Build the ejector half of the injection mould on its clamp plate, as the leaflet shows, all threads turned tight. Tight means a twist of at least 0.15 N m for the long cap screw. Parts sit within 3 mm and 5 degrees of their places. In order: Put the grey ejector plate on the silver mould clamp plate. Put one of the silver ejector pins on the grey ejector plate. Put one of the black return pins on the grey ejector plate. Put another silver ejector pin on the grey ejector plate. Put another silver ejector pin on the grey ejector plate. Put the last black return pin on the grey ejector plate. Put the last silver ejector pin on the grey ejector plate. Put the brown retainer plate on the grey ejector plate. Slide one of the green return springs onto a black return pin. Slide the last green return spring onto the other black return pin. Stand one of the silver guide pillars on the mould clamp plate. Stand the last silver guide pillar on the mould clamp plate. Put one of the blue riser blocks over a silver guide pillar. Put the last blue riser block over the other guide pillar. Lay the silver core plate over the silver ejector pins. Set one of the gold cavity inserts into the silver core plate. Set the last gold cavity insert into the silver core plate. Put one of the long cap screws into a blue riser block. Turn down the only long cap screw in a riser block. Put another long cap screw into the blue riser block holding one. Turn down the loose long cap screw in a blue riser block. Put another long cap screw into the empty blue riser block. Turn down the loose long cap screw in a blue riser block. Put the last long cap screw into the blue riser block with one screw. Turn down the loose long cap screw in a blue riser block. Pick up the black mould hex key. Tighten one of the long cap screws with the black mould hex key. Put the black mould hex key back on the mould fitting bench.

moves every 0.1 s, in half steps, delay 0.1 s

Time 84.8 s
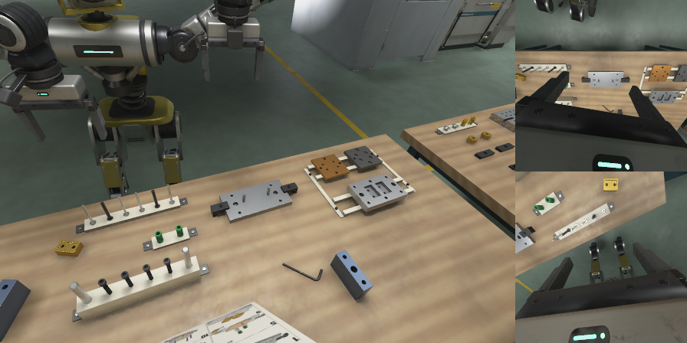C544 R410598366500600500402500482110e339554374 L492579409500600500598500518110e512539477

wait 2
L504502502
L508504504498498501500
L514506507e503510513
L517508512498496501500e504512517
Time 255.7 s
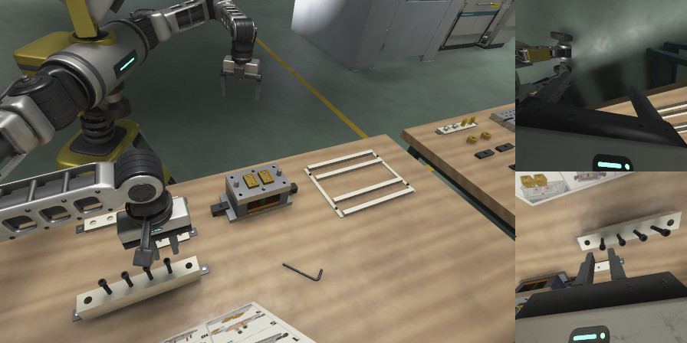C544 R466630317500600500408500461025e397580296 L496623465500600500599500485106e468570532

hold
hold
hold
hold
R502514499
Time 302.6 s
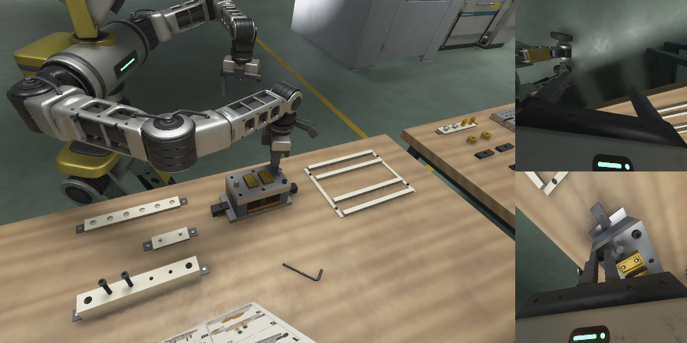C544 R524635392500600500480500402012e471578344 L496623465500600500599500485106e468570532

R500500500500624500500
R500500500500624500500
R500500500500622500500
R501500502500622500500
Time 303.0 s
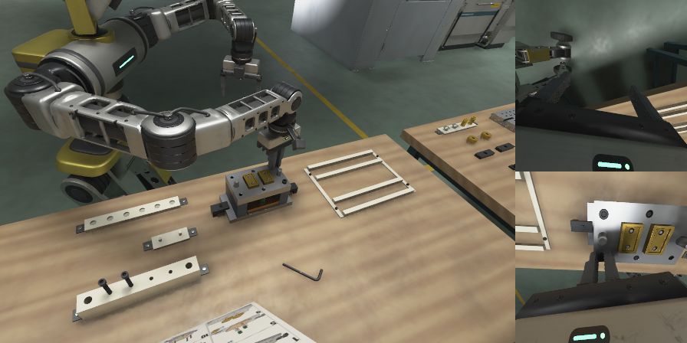C544 R524635392500600500411500455012e471577344 L496623465500600500599500485106e468569532

R501500502500622500500
R501500502500622500500
R501500502502622499500e500492500
R501498502502622499500
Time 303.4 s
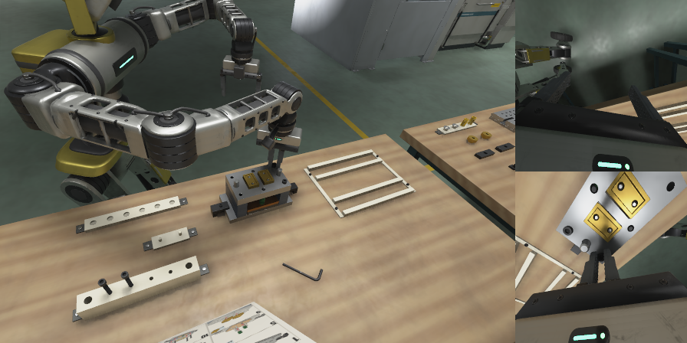C544 R524635392500600500409500541012e471577344 L496623465500600500599500485106e468569532

R501498502500624500500
R501498502500624500500
R503498500499622498500
R503498500499622498500
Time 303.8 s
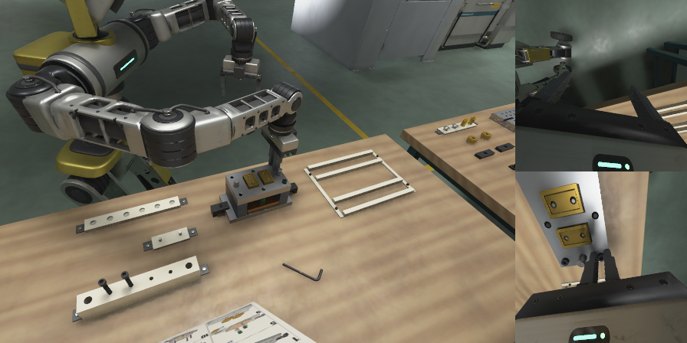C544 R524635392499600500465500594012e471576344 L496622465500600500599500485106e468569532

R503498500500624500500
R503498500500624500500
R503498500499622498500
R503498500499622498500e498484501
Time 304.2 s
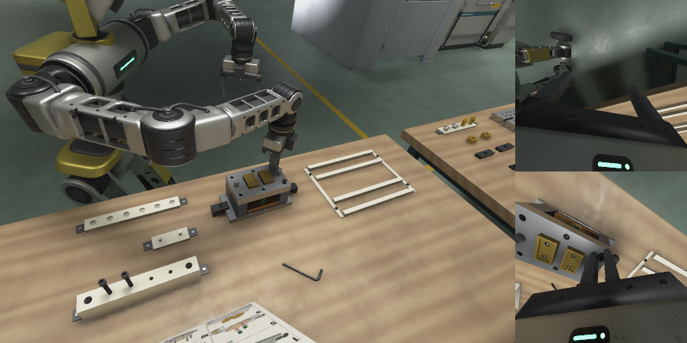C544 R524635392499600500552500585012e471575344 L496623465500600500599500485106e468569532

R503498500499622498500
R503498500500624500500
R502498499500624500500
R502498499500614500510
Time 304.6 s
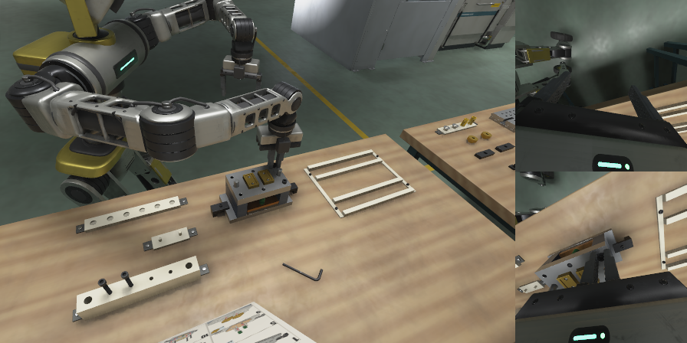C544 R524635392499600500599501512012e471573345 L496623465500600500599500485106e468569532

R502498499500572500507
R502498499499520498500
R500500500500454500500
R500500500500404500500
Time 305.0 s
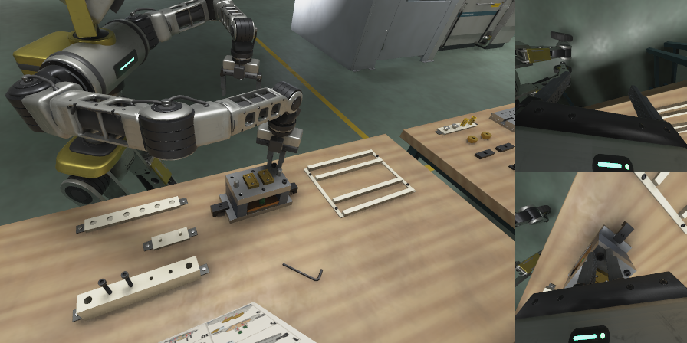C544 R524635392500600500597500475019e470572345 L496623465500600500599500485106e468569532

R500502500500382500500
R498500501500378500500
R500500500500378500500
R499500498500378500500
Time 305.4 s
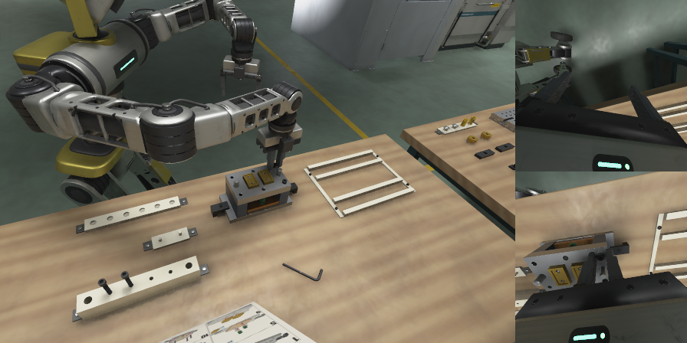C544 R524635392500600500576500565019e471574344 L496623465500600500599500485106e468569532

R500500500500378500500
R500500500500376500500
R500500500500376500500
R500500500500378500500
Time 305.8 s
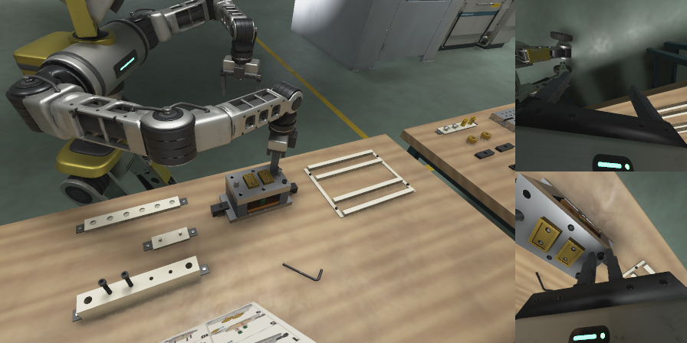C544 R524635392500600500496500600019e471576344 L496623465500600500599500485106e468569532

R500500500500378500500
R500500500500378500500
R500500500500376500500
R500500500500376500500
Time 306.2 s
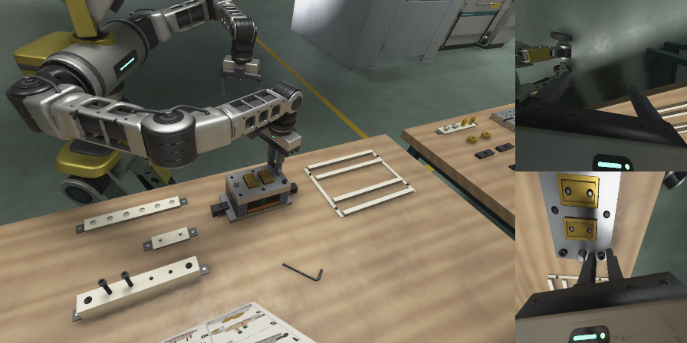C544 R524635392500600500427500568019e471576344 L496623465500600500599500485106e468569532

R500500500500378500500
R500500500500378500500
R500500500500378500500e500496500
R500500500500378500500
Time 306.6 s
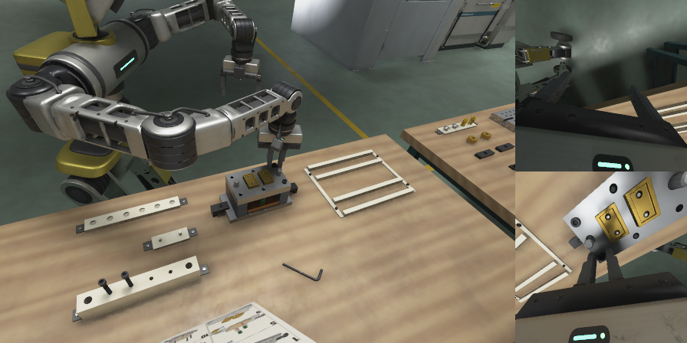C544 R524635392500600500404500474019e471577344 L496623465500600500599500485106e468569532

R500500500500378500500
R500502500500378500500
R500500500500376500500
R500500500500376500500
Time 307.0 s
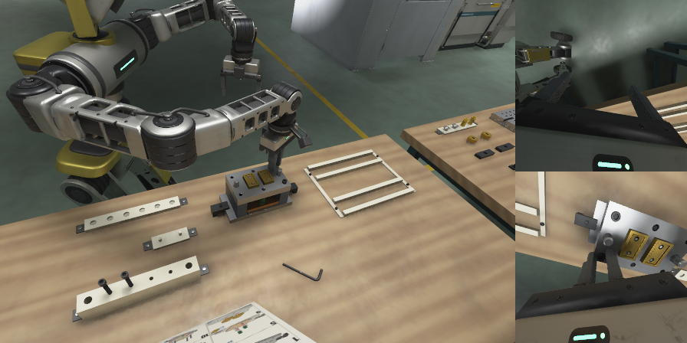C544 R524635392500600500450500413019e471577344 L496623465500600500599500485106e468569532

R500500500500378500500
R500500500500386500481
R500500500500428500500
R500500500500472500500
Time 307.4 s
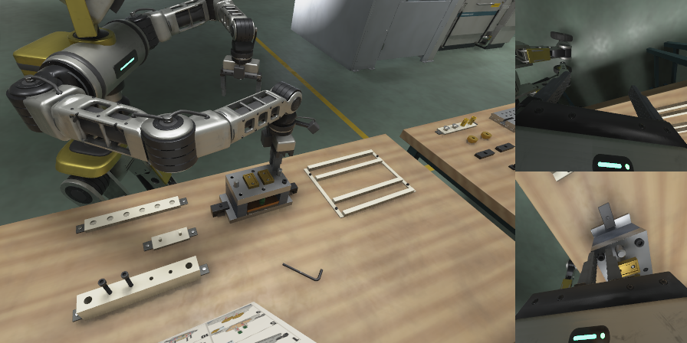C544 R524635392500600501532500405012e470578343 L496623465500600500599500485106e468569532

hold
hold
hold
R500500500498550501500
R500500500498600501500
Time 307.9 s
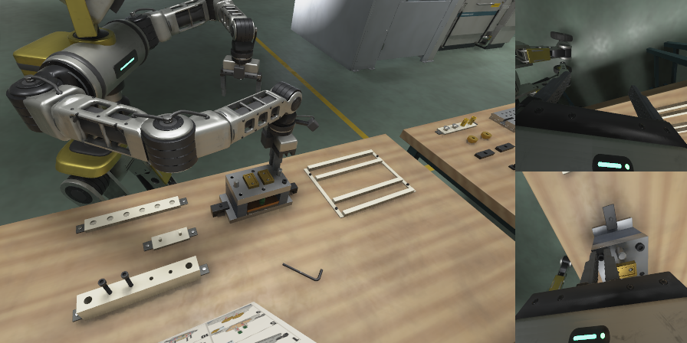C544 R524635392500600500533500406012e471578344 L496623465500600500599500485106e468569532

R500500500500622500500
R500500500500622500500
R500500500500622500500e500492500
R500500500500622500500
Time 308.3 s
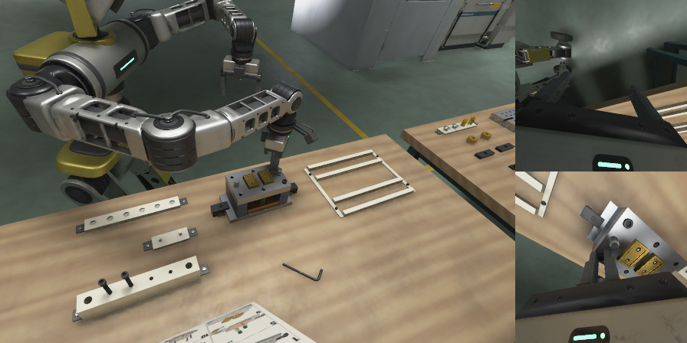C544 R524635392500600500458500409012e471578344 L496623465500600500599500485106e468569532

R500500500500622500500
R501500502500624500500
R501500502500624500500
R501500502500622500500
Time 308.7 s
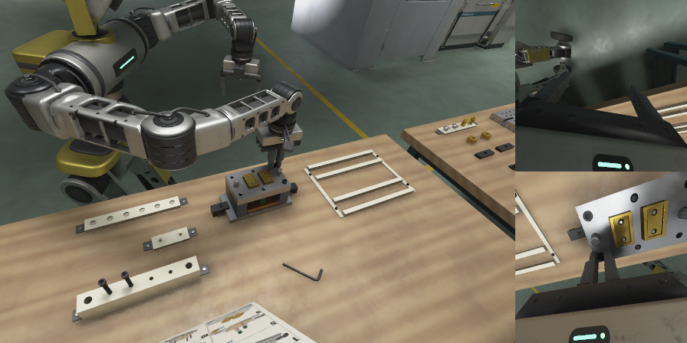C544 R524635392500600500403500476012e471577344 L496623465500600500599500485106e468569532

R501500502500622500500
R501500502500622500500
R501500502500622500500e498486501
R501498502500624500500
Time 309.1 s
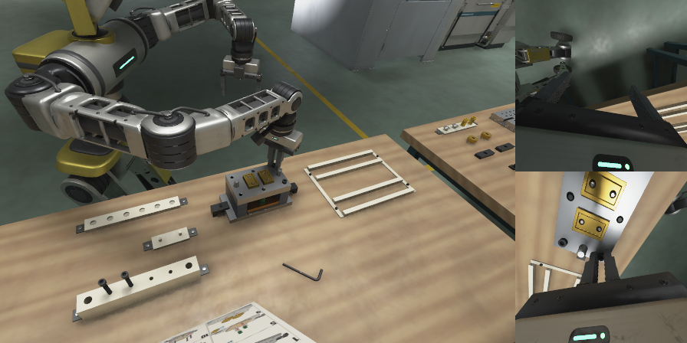C544 R524635392499600500428500569012e471576344 L496623465500600500599500485106e468569532

R503498500500624500500
R503498500500622500500
R503498500499622498500
R503498500499624498500
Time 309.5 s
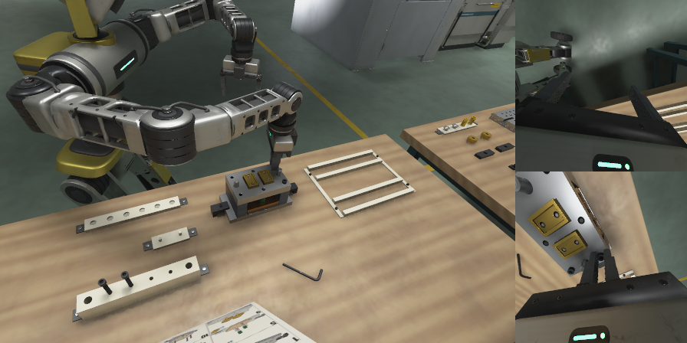C544 R524635392499600500509500600012e470575344 L496622465500600500599500485106e468570532

R503498500500624500500
R503498500500622500500
R503498500500622500500
R503498500499622498500
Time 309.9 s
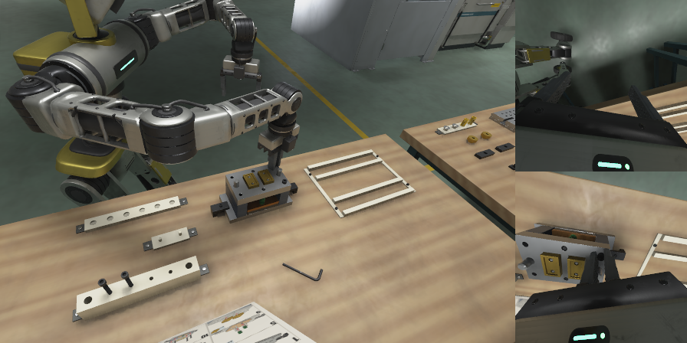C544 R524635392499600500584500555012e470574344 L496623465500600500599500485106e468570532

R502498499499622498500
R502498499500614500510
R502498499500574500507
R500498500500520500500
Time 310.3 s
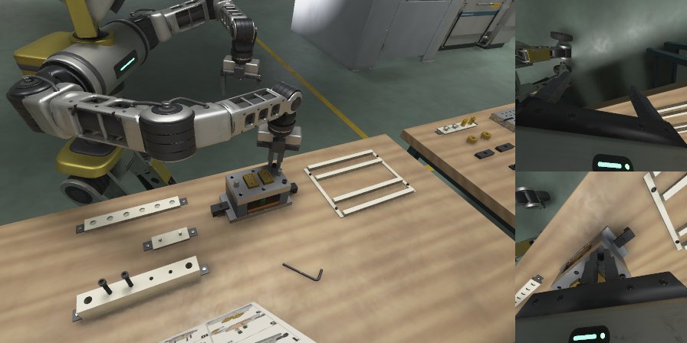C544 R524635392500600500598500482022e470573344 L496623465500600500599500485106e468570532

R500500500500454500500
R500502500500404500500
R500502500500382500500
R500500500500378500500
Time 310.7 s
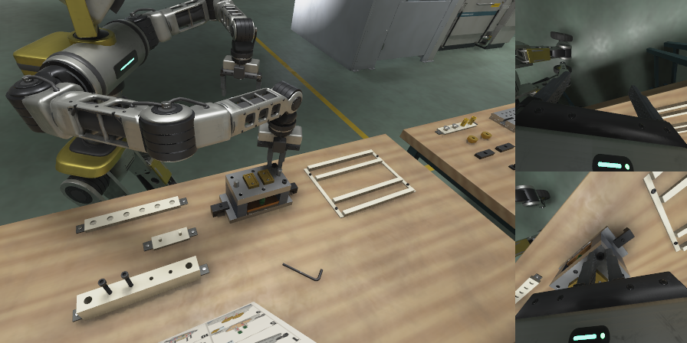C544 R524635392500600500599500515019e470574344 L496623465500600500599500485106e468570532

R500500500500378500500
R500500500500378500500
R500500500500378500500
R500500500500378500500
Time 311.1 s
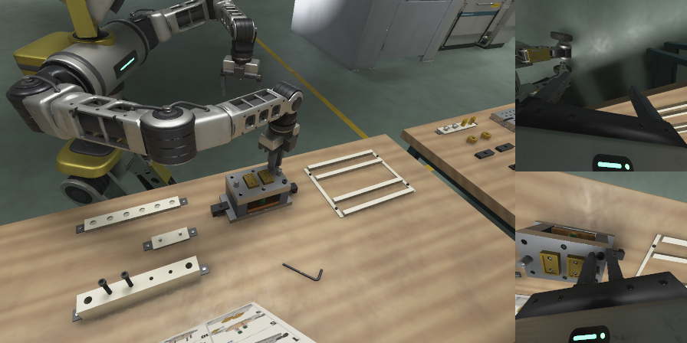C544 R524635392500600500559500581019e471575344 L496623465500600500599500485106e468570532

R500500500500376500500
R500500500500376500500
R500500500500378500500
R500500500500378500500e499498498
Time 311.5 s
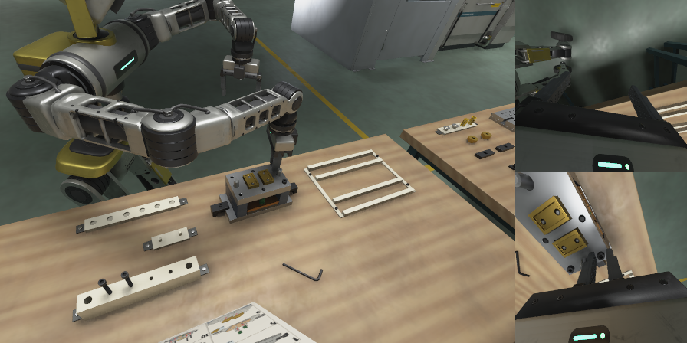C544 R524635392500600500463500593019e471576344 L496623465500600500599500485106e468570532

R500500500500378500500
R500500500500378500500
R500502500500376500500
R500500500500376500500
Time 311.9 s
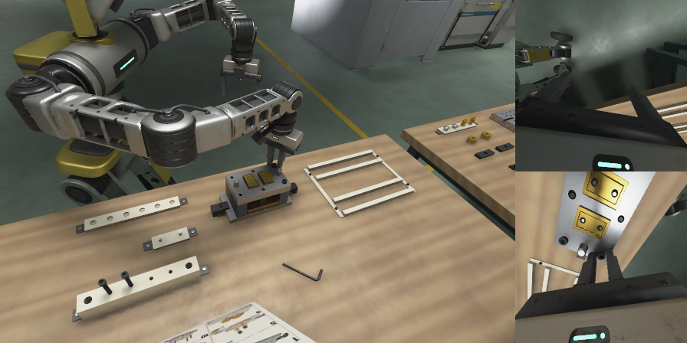C544 R524635392500600499404500529019e471577344 L496623465500600500599500485106e468569532

R500500500500378500500
R500500500500378500500
R500500500500378500500
R500500500500378500500
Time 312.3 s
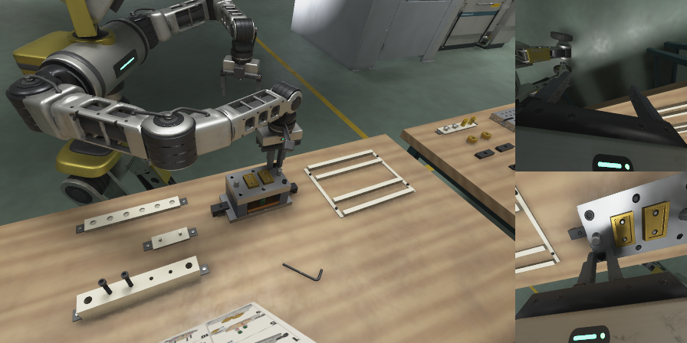C544 R524635392500600500418500443019e471578344 L496623465500600500599500485106e468569532

R500500500500378500500
R500500500498376501500
R500500500498376501500
R500500500500386500481
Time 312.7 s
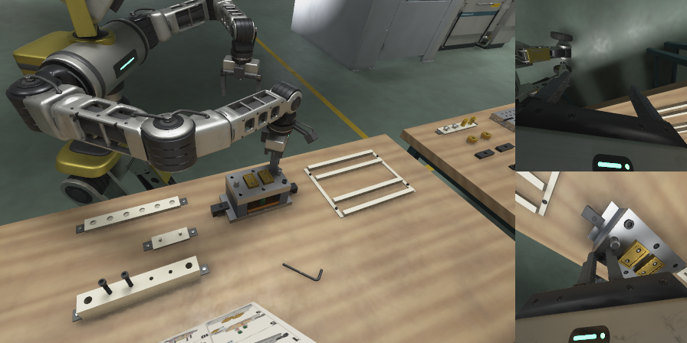C544 R524635392500600500494500400019e471578344 L496623465500600500599500485106e468569532

R500500500500428500500
R500500500500472500500
hold
hold
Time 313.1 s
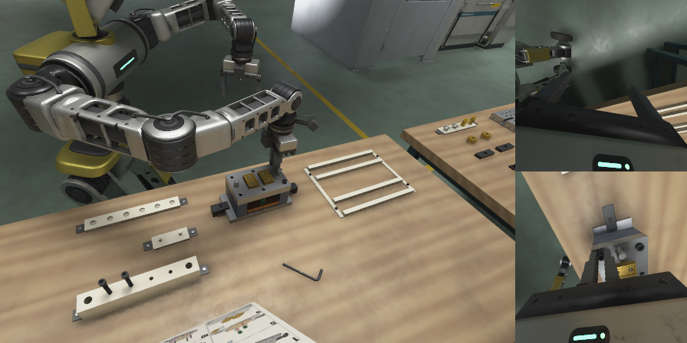C544 R524635392500600500537500407012e471579344 L496623465500600500599500485106e468569532

hold
R500500500500550500500
R500500500500600500500e501494502
R500500500500622500500
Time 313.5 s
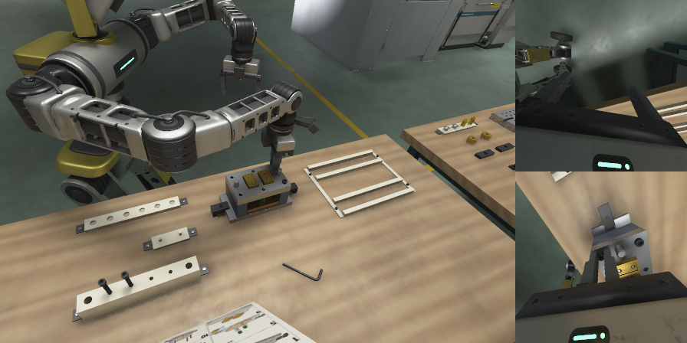C544 R524635392500600500502500400012e471578344 L496622465500600500599500485106e468569532

R500500500500622500500
R500500500500622500500
R500500500500622500500
R500500500500624500500e498492501
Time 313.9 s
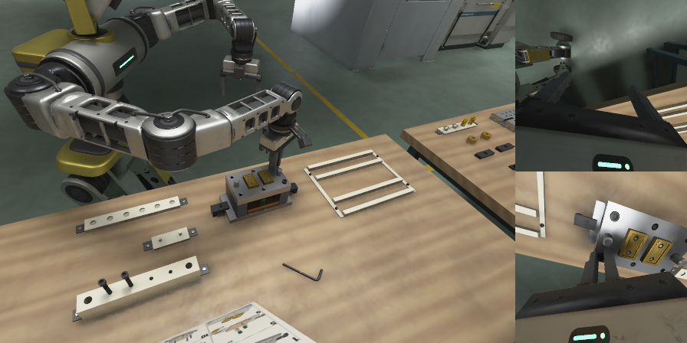C544 R524635392500600500431500428012e471578344 L496623465500600500599500485106e468569532

R501500502500624500500
R501500502500622500500
R501500502500622500500
R501500502502622499500
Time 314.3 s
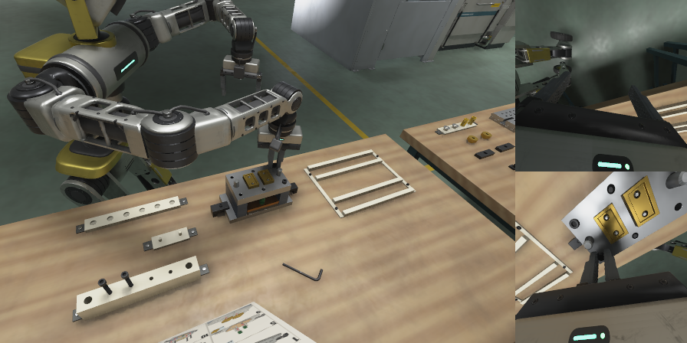C544 R524635392499600500400499509012e471577344 L496622465500600500599500485106e468570532

R501500502500622497500
R501498502499622498500
R501498502500624500500
R503498500500624500500
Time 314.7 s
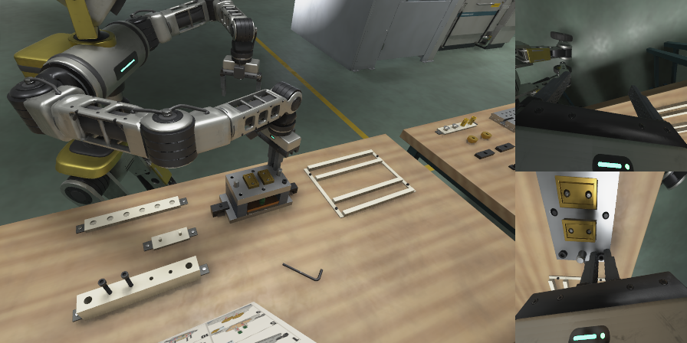C544 R524635392499600500455500589012e470576344 L496623465500600500599500485106e468570532

R503498500502622499500
R503498500500622497500
R503498500499624498500
R503498500500624500500
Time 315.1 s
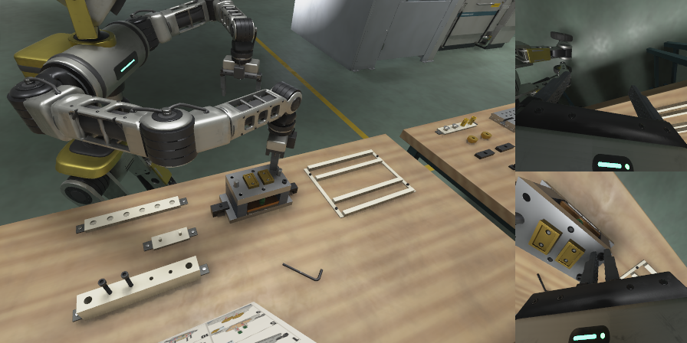C544 R524635392500600500531500595012e470576344 L496623465500600500599500485106e468570532

R503498500500622500500
R503498500500622500500e500486503
R502498499500622500500
R502498499500624500500
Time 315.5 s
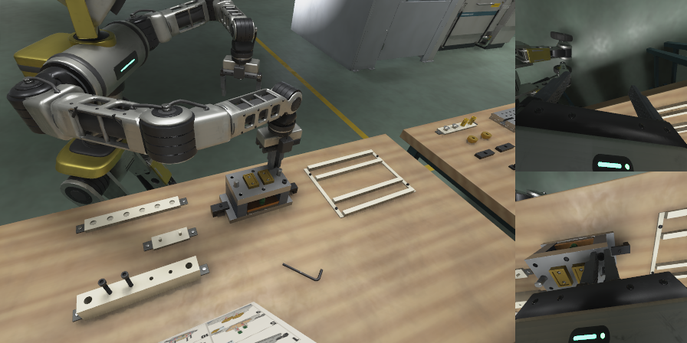C544 R524635392500600500597500524012e470573344 L496622465500600500599500485106e468570532

R502498499500616500510
R502498499500572500507
R502498499500518500500
R500500500500454500500
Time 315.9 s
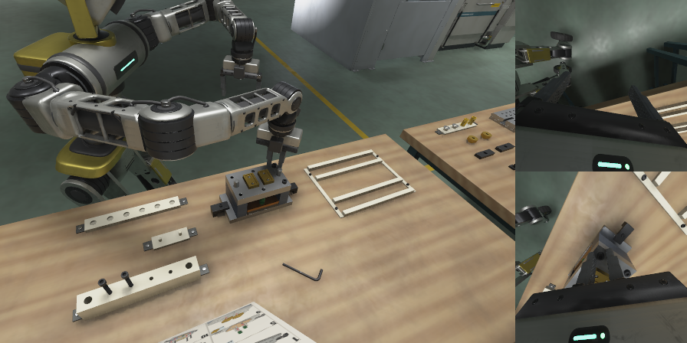C544 R524635392500600500596500472019e470573344 L496623465500600500599500485106e468570532

R500500500500406500500
R500502500500382500500
R500502500500378500500
R498500501500378500500
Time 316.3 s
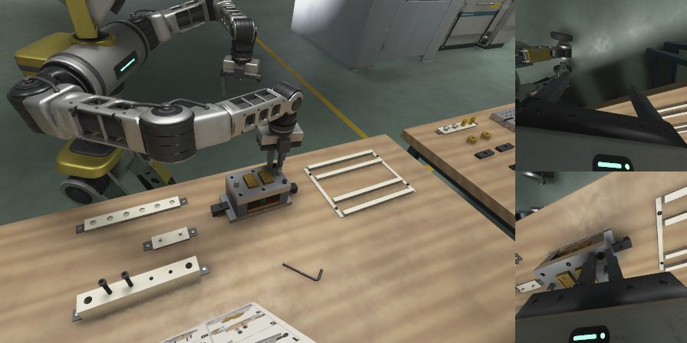C544 R524635392500600501593500537019e470574344 L496623465500600500599500485106e468570532

R499500498499378498500
R500500500499376498500
R500500500500376500500
R500500500500378500500
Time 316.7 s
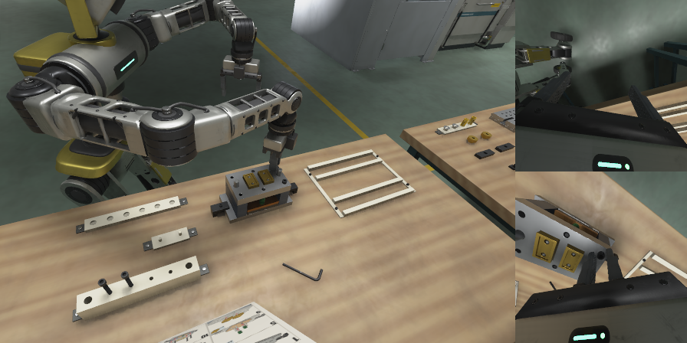C544 R524635392500600500518500598019e471576344 L496623465500600500599500485106e468570532

R500500500500378500500
R500500500500378500500
R500500500500378500500
R500500500500376500500e500496500
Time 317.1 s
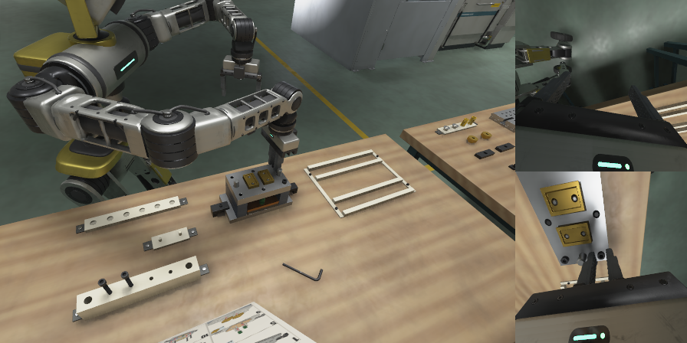C544 R524635392500600500435500576019e471577344 L496623465500600500599500485106e468570532

R500500500500376500500
R500500500500378500500
R500502500500378500500
R500500500500378500500
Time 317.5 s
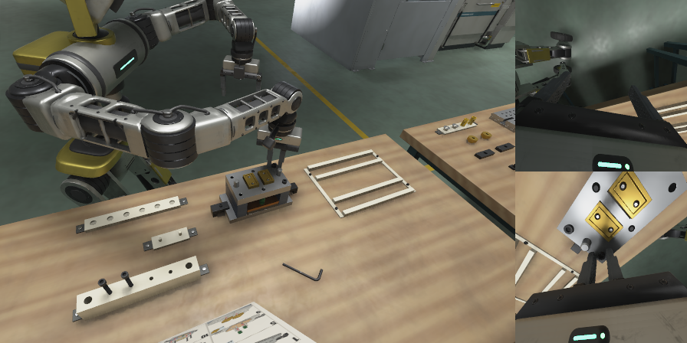C544 R524635392500600500400500507019e471576344 L496623465500600500599500485106e468569532

R500500500500378500500
R500500500500378500500
R500500500500376500500
R500500500500376500500
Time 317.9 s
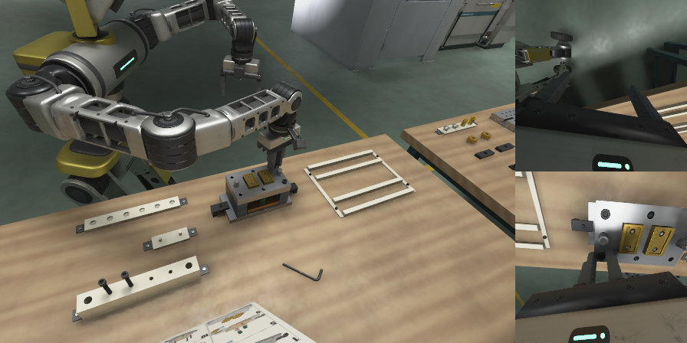C544 R524635392500600500432500426019e471577344 L496623465500600500599500485106e468569532

R500500500500378500500
R500500500500378500500
R500500500500386500481
R500500500500428500500
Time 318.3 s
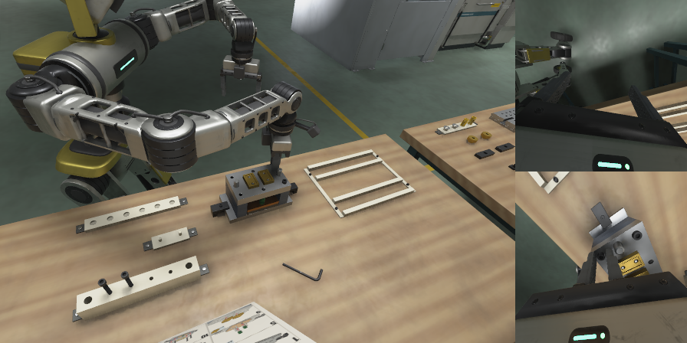C544 R524635392500600500525500403017e471578344 L496623465500600500599500485106e468569532

R500500500500472500500
hold
hold
hold
R500500500500550500500
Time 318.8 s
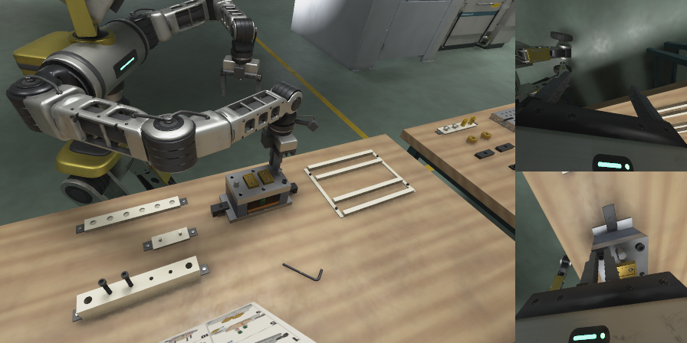C544 R524635392500600500536500407012e471579344 L496623465500600500599500485106e468569532

R500500500500600500500
R500500500500622500500
R500500500500622500500e501492502
R500500500500622500500
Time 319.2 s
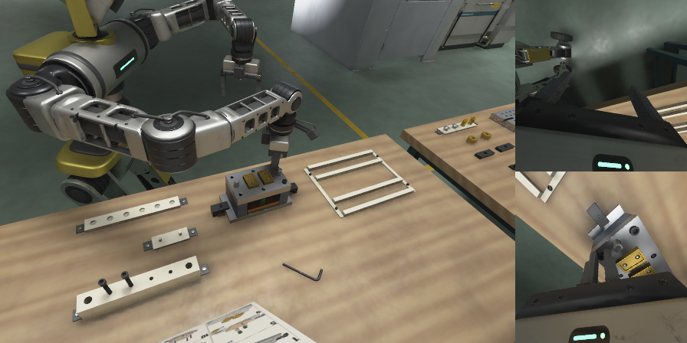C544 R524635392500600500469500405012e470578343 L496623465500600500599500485106e468569532

R500500500500622500500
R500500500500622500500
R501500502500622500500
R501500502500624500500
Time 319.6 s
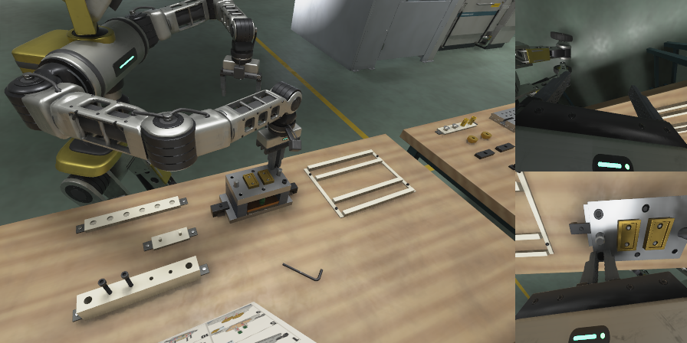C544 R524635392500600500411500455012e470577344 L496623465500600500599500485106e468569532

R501500502500624500500
R501500502500622500500e500488503
R501500502500622500500
R501500502500624500500
